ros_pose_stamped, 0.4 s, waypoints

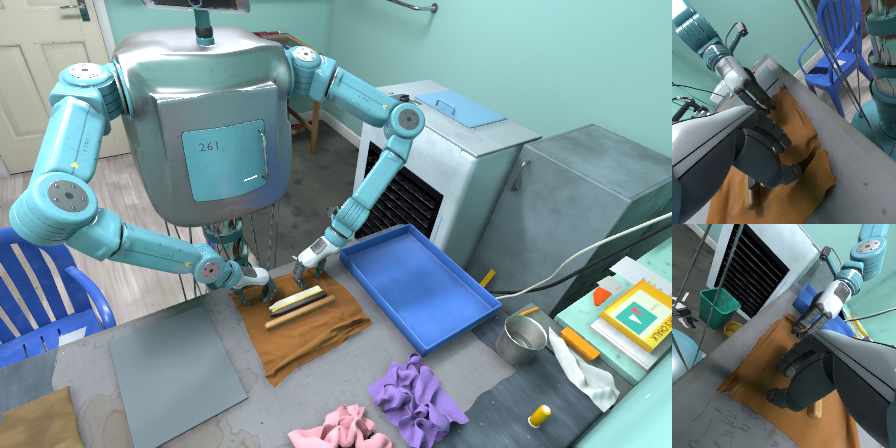R 339 -32 23, 0 2 -100, 5 100 2, 30, tips 15 25 124, 21 69 126, 4 70 125. L 338 128 22, 0 -2 -100, -5 100 -2, 30, tips 15 -24 124, 21 -69 125, 4 -69 125. Base. Camera 945 -253 814, -62 46 -64, 53 84 9
right_pose: {position: {x: 0.3387, y: -0.0324, z: 0.0230}, orientation: {x: 0.026, y: 1.000, z: 0.012, w: 0.001}}
right_gripper: {position: 0.0297}
right_thumb: {thumb_x: 0.0152, thumb_y: 0.0246, thumb_z: 0.1242}
right_index: {index_x: 0.0212, index_y: 0.0690, index_z: 0.1257}
right_middle: {middle_x: 0.0040, middle_y: 0.0695, middle_z: 0.1253}
left_pose: {position: {x: 0.3378, y: 0.1275, z: 0.0223}, orientation: {x: 0.024, y: -1.000, z: 0.009, w: 0.002}}
left_gripper: {position: 0.0298}
left_thumb: {thumb_x: 0.0152, thumb_y: -0.0245, thumb_z: 0.1241}
left_index: {index_x: 0.0210, index_y: -0.0694, index_z: 0.1253}
left_middle: {middle_x: 0.0039, middle_y: -0.0691, middle_z: 0.1252}
base: {forward: 0.0000, left: 0.0000, turn_left: 0.000}

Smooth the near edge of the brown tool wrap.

right_pose: {position: {x: 0.3382, y: -0.0327, z: 0.0138}, orientation: {x: 0.027, y: 1.000, z: 0.011, w: 0.001}}
right_gripper: {position: 0.0298}
right_thumb: {thumb_x: 0.0147, thumb_y: 0.0242, thumb_z: 0.1242}
right_middle: {middle_x: 0.0041, middle_y: 0.0687, middle_z: 0.1248}
left_pose: {position: {x: 0.3375, y: 0.1277, z: 0.0132}, orientation: {x: 0.024, y: -1.000, z: 0.009, w: 0.002}}
left_gripper: {position: 0.0297}
left_thumb: {thumb_x: 0.0153, thumb_y: -0.0243, thumb_z: 0.1242}
left_index: {index_x: 0.0209, index_y: -0.0689, index_z: 0.1252}
left_middle: {middle_x: 0.0039, middle_y: -0.0683, middle_z: 0.1252}
base: {forward: 0.0004, left: 0.0000, turn_left: 0.000}
